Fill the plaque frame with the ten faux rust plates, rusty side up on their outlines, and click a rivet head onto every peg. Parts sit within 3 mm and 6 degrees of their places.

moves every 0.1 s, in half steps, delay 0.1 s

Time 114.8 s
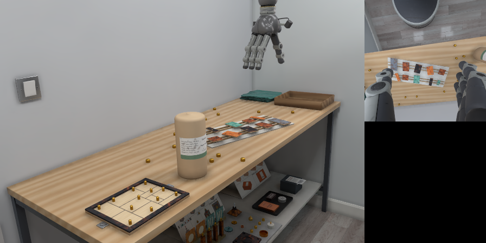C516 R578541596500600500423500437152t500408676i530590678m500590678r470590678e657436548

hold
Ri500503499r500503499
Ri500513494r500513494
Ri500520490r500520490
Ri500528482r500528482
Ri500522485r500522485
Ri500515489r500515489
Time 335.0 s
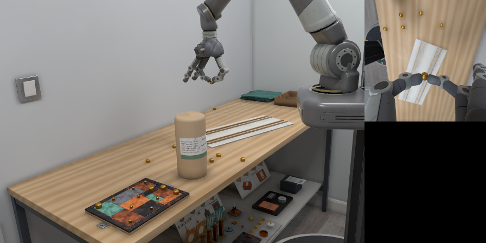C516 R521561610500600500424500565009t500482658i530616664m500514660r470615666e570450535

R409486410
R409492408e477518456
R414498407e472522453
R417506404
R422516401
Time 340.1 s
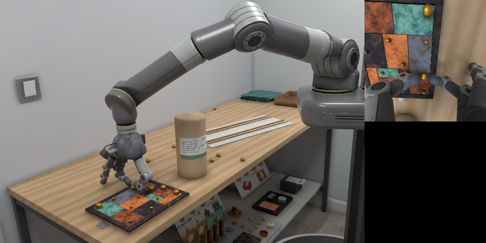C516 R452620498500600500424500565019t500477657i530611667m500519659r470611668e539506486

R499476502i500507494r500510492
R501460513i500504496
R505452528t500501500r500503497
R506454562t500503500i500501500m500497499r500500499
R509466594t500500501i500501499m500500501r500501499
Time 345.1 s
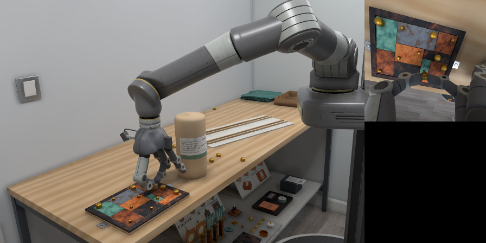C516 R472613482499600500550500587009t500481658i530617663m500514661r470614666e561506462

R502522499
hold
hold
hold
R502504501m500497498
R502508501t500504498i500501499m500494497r500504497
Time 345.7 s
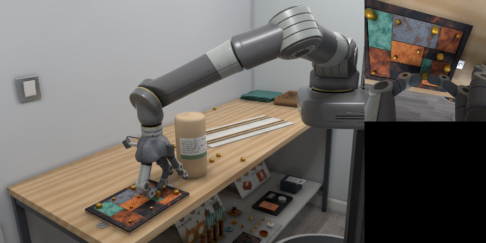C516 R472617481500600500551500586009t500481658i530617663m500514661r470614666e561509460

R500508500t500506497i500497502m500491495r500501499
R500508500i500495504m500490495r500498501
R500510500t500507497i500495504r500496503
R500512500i500497502r500498501
R499514502i500497502
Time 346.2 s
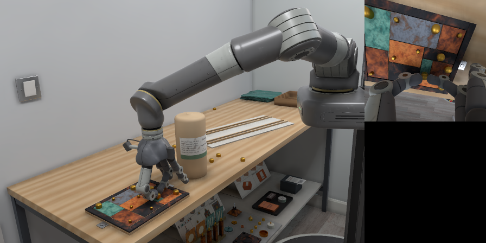C516 R473620481500600500551500586009t500482658i530611668m500514660r470608670e561511460

R500516500r500499500
R500522500i500497501r500496503
R502524501i500498501r500493504
R502524501i500497502r500495503
Ri500494503r500499500
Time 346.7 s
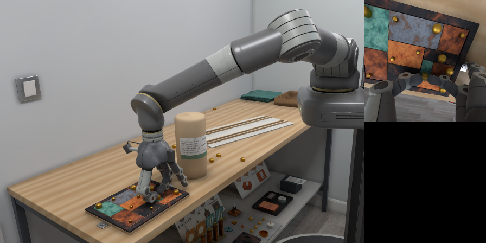C516 R472621481499600500550500586010t500482657i530606671m500515659r470606672e560512460

Rt500506498i500495503r500499500
Ri500498501r500498501
Rt500505499i500499501m500491498
R502514501t500502500i500499500m500497500r500501500
R502506501t500499500i500500499m500501500r500502499
R502500501t500498500i500501500m500502500
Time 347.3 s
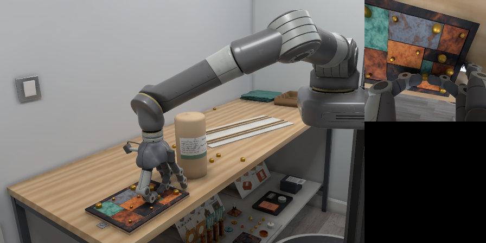C516 R472621481500600500550500586010t500482657i530602674m500515658r470602673e560512460

R502492501t500496500m500504500
hold
Ri500505496m500503501r500507495
R499500502t500498501i500511492m500503501r500513491
Rr500515490
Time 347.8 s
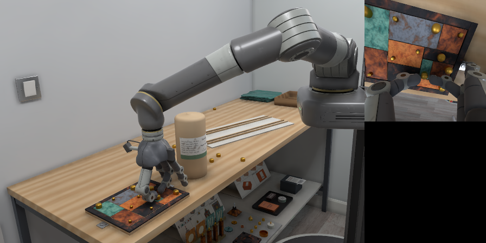C516 R473620481500600500551500586017t500478657i530605672m500519659r470606671e561511460

R500496500i500519486m500502501r500514490
R500488500r500509492
R500474500r500505495
R500454500i500508493r500503497
R500432500r500503497
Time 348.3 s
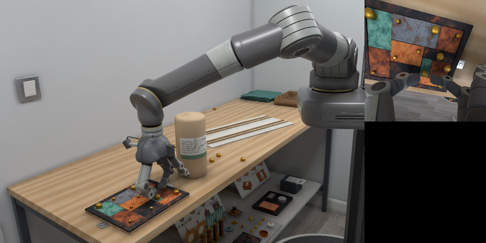C516 R473616481500600500551500586021t500477658i530621661m500521660r470620662e561509460

R501408502r500503497e519452507
R501386504r500503497e522442510
R500374506r500503497e520436518
R500372508r500503497e518436524
R501372513r500503497e517438528
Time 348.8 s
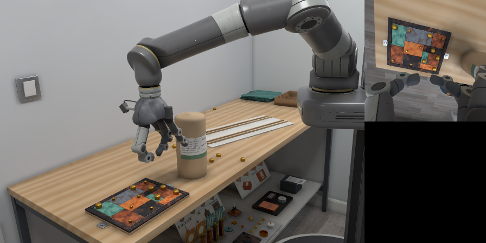C516 R473587482499600500551500586021t500477658i530624658m500521660r470617663e566494463

R501370519i500501499r500508493e514438531
R501374527t500502499i500499500m500497499r500507494e511442536
R502378538t500501500i500501499m500500501r500508493e507444541
R504396561t500502499i500501499m500497499r500504496e502450544
R505420587498498499500t500501501m500500501r500505496
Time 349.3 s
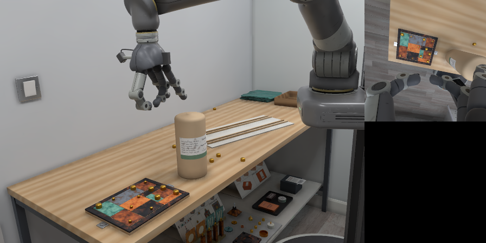C516 R473553490499600500550500586019t500478657i530621661m500520660r470620661e571478472

R507456610498492499500i500504496
R509486625501482498500
R509500629501470498500i500504496r500504496
R509502629500460500500i500505496
R511500630500450500500e484470566
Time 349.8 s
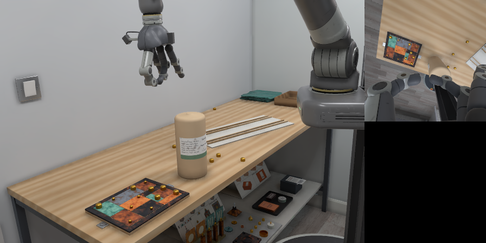C516 R476545522500600499534501594018t500478658i530621660m500519660r470622659e569466487

R511498630502444501500i500504497r500504496
R510500627502440501500i500501499r500503497
R509500629502436501500
R509500629500434500500
R511502625500436500500
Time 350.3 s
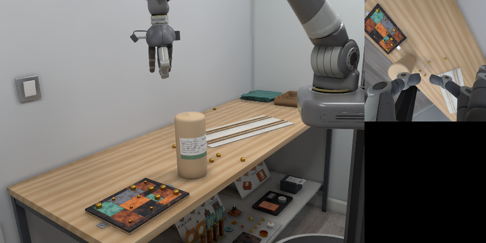C516 R479545557500600499478500598018t500478658i530624658m500519660r470621660e564458508

R509520617502440501500r500503497e474504563
R508540604502448501500e470514554
R505564578502460501500e469518543
R505580557502472501500r500503497e467522530
R504588538502480501500e468526518
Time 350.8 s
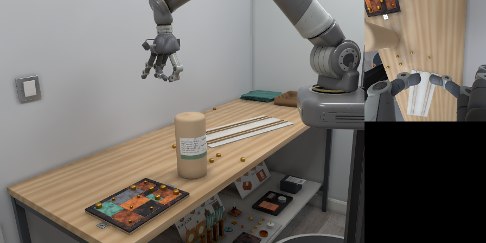C516 R481556585500600500435501576018t500478658i530623658m500519660r470620662e556460526

R501588525499486502500r500503497e469526514
R501584517499490502500r500503497
R502580515502492501500r500506494
R501578511502494501500
R500574506
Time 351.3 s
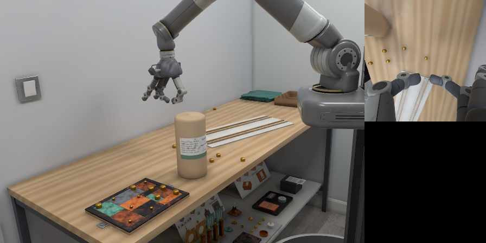C516 R481579592501600500426501567018t500478658i530623658m500519660r470618663e547467531

R502570507501498502500
R501568504
R501566504500498500500
R501564504
R499562504499498502500e478532504
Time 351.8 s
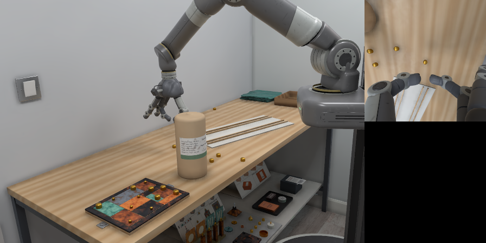C516 R481598593501600500425501566018t500478658i530623658m500519660r470619662e540476534

R499560502
R502558501
R502554501502500501500
R500548500
R498538499
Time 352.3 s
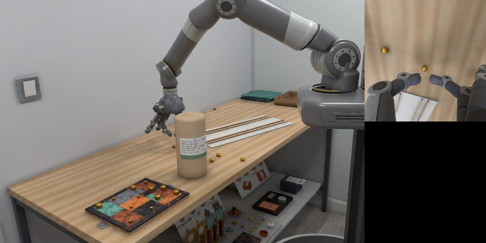C516 R481614594500600500424500565018t500478658i530623658m500519660r470619662e534484536

R501520502
hold
hold
hold
R499510498500498500500
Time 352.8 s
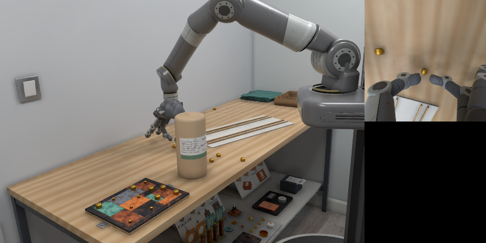C516 R481618594500600500424500565018t500478658i530623658m500519660r470619662e533487537

R499518496
R501522498
R502520501t500504500m500495500
R500514500t500505500
R500506500m500494500
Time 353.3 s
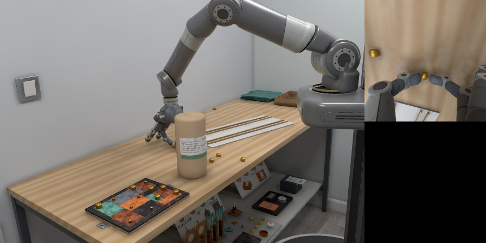C516 R481623593500600500424500564013t500481658i530623658m500516661r470619662e531490537

R500502500t500504500m500494500
Rt500500499m500498499
Ri500499500m500498498r500504497
Ri500498502r500503498
Rr500501499
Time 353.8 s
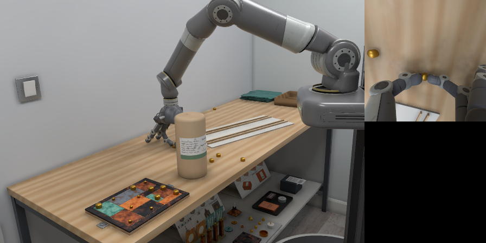C516 R481623593500600500424500564010t500481658i530621660m500515660r470620661e531490537

Ri500500499
R500494500
R500480500
R498460493
R493440479
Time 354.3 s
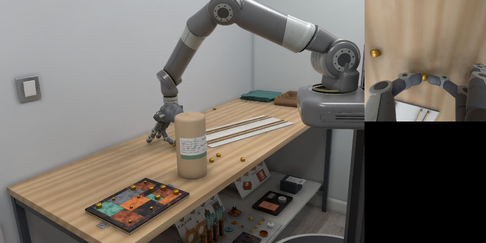C516 R481621593500600500424500565010t500481658i530615665m500514660r470617664e532489537

R482438451i500504496r500502498
R469446417e517476438
R460466389e512490427
R457484378e510502428
R457496378e506510433
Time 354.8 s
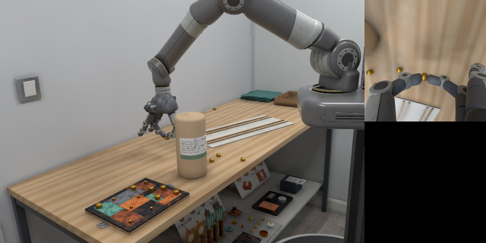C516 R474607573500600500424500564010t500481658i530614666m500514660r470615665e537481524

R455500377e506514435
R457500378e505518439
R458500376e506522441
R460500375e505524443
R465502374e507524444
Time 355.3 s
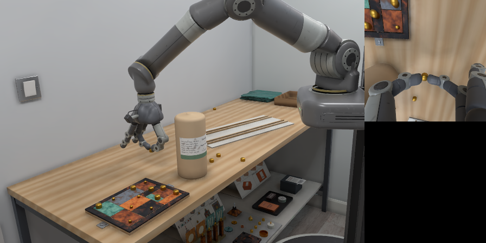C516 R462607539500600500424500565010t500481658i530614666m500514660r470614666e539485506

R472500372e511524445
R480500372e515522446
R490500373e517520447
R500504375e521518446
R505514387
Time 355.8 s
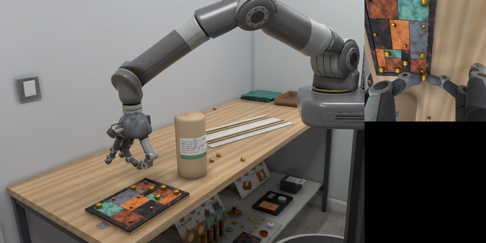C516 R456607503500600500424500565010t500481658i530614666m500514660r470614666e542492491

R507528407
R505538437
R502540469
R501530490
R500514500
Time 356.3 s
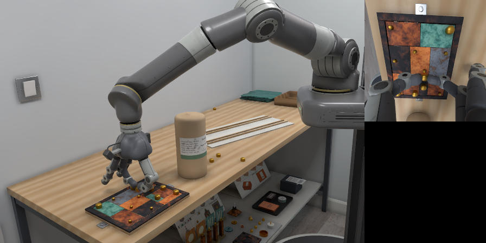C516 R458616485500600501424500564010t500481658i530614666m500514660r470614666e545499481

hold
hold
hold
R499504498t500504498m500496499
R499508498t500506497i500503498m500493497r500502498
R499510498i500499500m500491496r500499501
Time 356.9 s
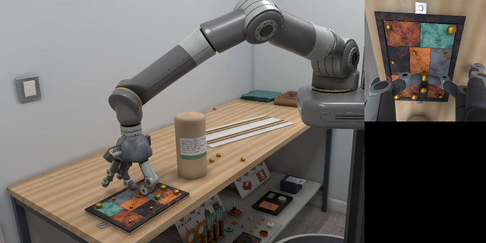C516 R458617484500600500424500564010t500481658i530614666m500514660r470614666e544501481

R500510500i500497502r500497502
R502512501t500507496i500496503m500490495r500497502
R502512501i500492505r500497502
R500516500i500493504r500496503
R500518500i500497502r500496503
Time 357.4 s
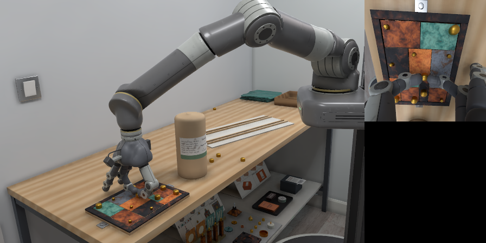C516 R458620484500600500424500564010t500481658i530610669m500515660r470610669e543502481

R499524502i500496502r500497502
R499526502t500507497i500495503r500500499
Rt500507498i500497502r500501499
R502524501i500497502
hold
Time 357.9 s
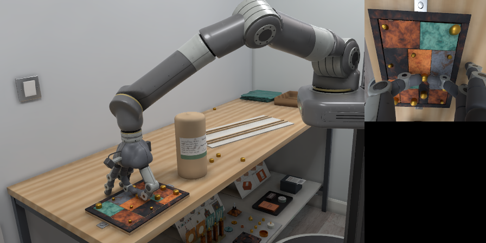C516 R457621484500600500424500565011t500481657i530602674m500515658r470603673e543503481

Ri500500499
Rt500505499i500501499m500492498r500504498
R499516502t500502500i500501499m500497500r500501499
R499508502t500499500m500501500r500500499
R501500502t500498500m500502500r500499501
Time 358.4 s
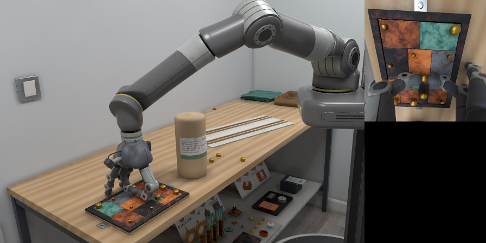C516 R457621484500600500424500565011t500480657i530602673m500515658r470604673e543503481

R502494501t500497500m500503500r500496503
R500492500r500497502
Rt500498501i500510494m500504501r500508495
Ri500516490r500514491
Ri500516489m500503501r500520486
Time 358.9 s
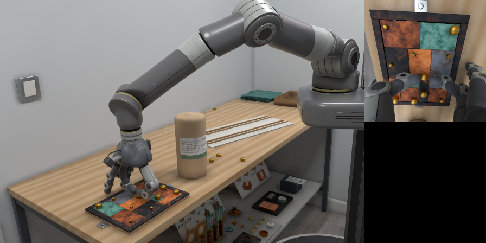C516 R457620484500600500424500564018t500478657i530606671m500518659r470603673e543502481

R502498501i500512491m500502501
R502488501r500508494
R500476500i500509493r500506494
R499458502i500505496
R501438504500498500500i500504496r500505496e516468500
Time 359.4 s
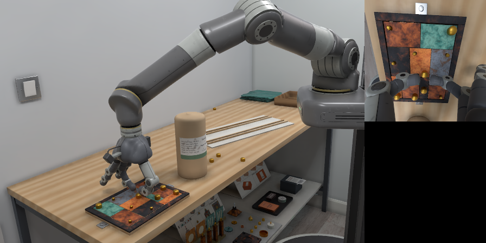C516 R458616484500600500424500565020t500477657i530622660m500521660r470620661e544500482

R501414511500494500500
R503396519500488500500
R505392541500476500500t500502500i500499501m500497499r500503497
R507398564500462500500t500500501i500501500m500500501r500503497
R509426586500448500500t500502499i500499501m500497499r500502498
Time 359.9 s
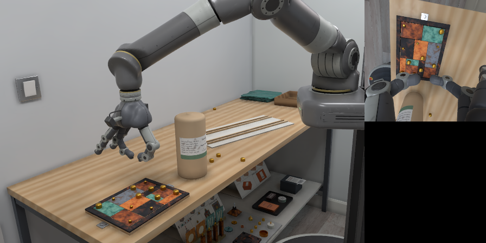C516 R458591491499600500415499553019t500478657i530624657m500520659r470622660e550486486

R513456601500438500500t500500501i500500499m500500501r500505496e506446562
R513480610500434500500e501458565
R513494610499434502500i500504496r500503497e495466569
R513500610499434502500i500503497
R515500610499434502500i500503497
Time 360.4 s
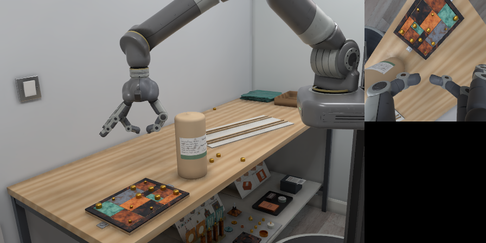C516 R462582519497600498400497495019t500478658i530620661m500519660r470625657e551471503

R523500612501434502500i500503497
R535500614501438502500i500503497
R553498608501448502500i500503497
R569500600501460502500e531464552
R585506582499476502500i500503497e537464537
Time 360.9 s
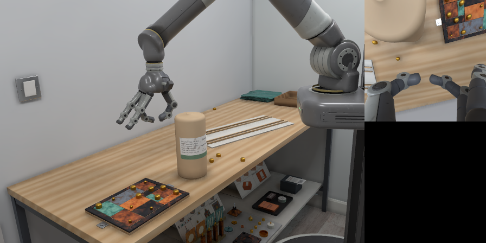C516 R474582552496600497420494440019t500478658i530617663m500519660r470625657e556460527

R590518565500490500500i500504497e538468529
R576542546
R556564530
R536574520i500505496
R523574515i500505496
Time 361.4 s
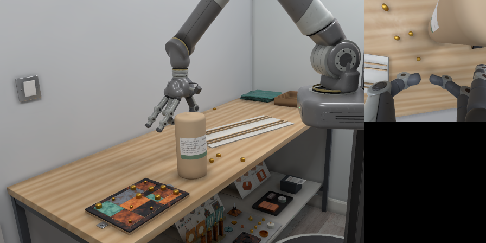C516 R492595564496600496423494436019t500478658i530621661m500519660r470625657e558458534

R514570508i500504496
R509566505
R506562502i500503497
R504556501i500503497
R502548501
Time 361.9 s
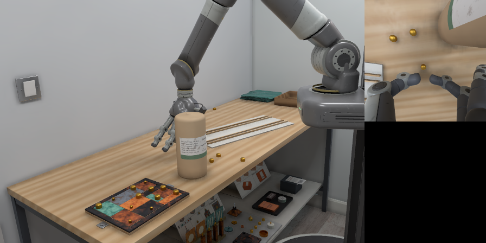C516 R495613565496600496423495437019t500478658i530621660m500519660r470625657e549466537

R500536500
R500520500
Ri500503497
hold
hold
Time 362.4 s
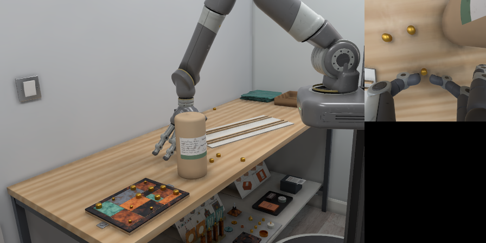C516 R495618565496600497423495437019t500478658i530620661m500519660r470625657e546469539

R502508499i500503497
R502516499
R502520501i500503497e487514496
R500520500t500505500i500506495m500496500e488514497
R501514498m500495500
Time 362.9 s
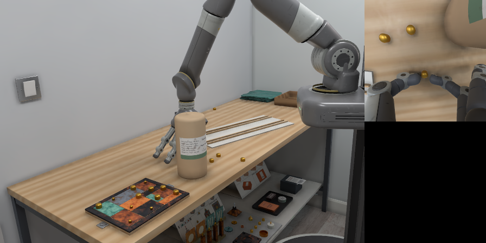C516 R495622565496600496423495437018t500478658i530618663m500519660r470625657e545470539

R500506500t500505500m500495500
Rt500504500m500495500
Rt500499499m500499499
Rt500500498i500499501m500497498r500497502
Ri500497502r500495505
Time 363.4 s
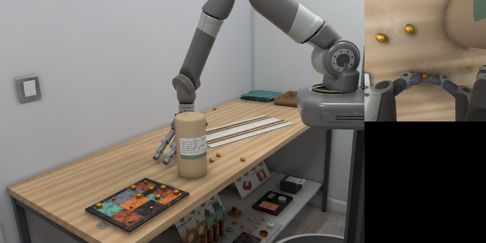C516 R495623565496600497423495437010t500482659i530624657m500515661r470625657e544471539

R500498500t500502499i500496503m500497499r500494505
R500488500r500495504
R500472500500498500500i500495504r500496503
R500450500r500497502
R498426499502498501500
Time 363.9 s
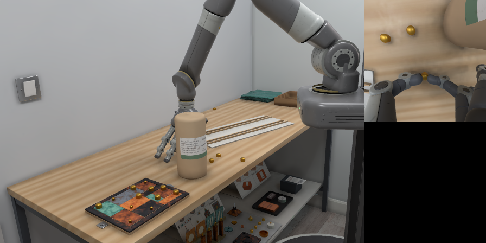C516 R495619565496600496423494436010t500481658i530619662m500515660r470617663e546470538

R491402493500496500500
R483386485501490498500
R472382475501480498500
R457392461501470498500e538470477
R435424442501454498500e505496476
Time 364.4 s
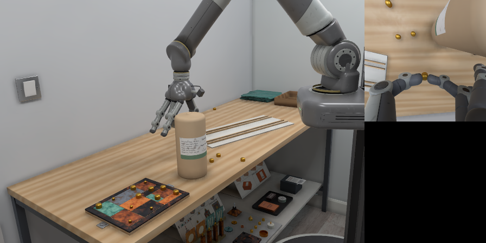C516 R490590561496600497432494427010t500482658i530616664m500515660r470615664e560457534

R418458421501442498500
R419486405501440498500
R433496392501446498500
R454500381500456500500
R469500375499462502500
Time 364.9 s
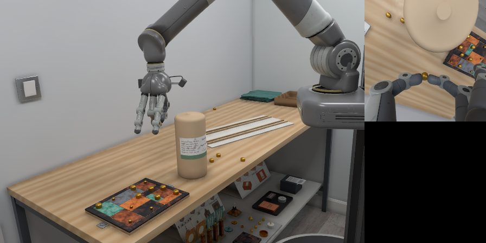C516 R471582536500600496475496403010t500482658i530616664m500515660r470615664e556460527

R484500373499470502500e495512453
R494500372500478500500
R501500371500482500500
R502500374498482501500
R502504376498482501500
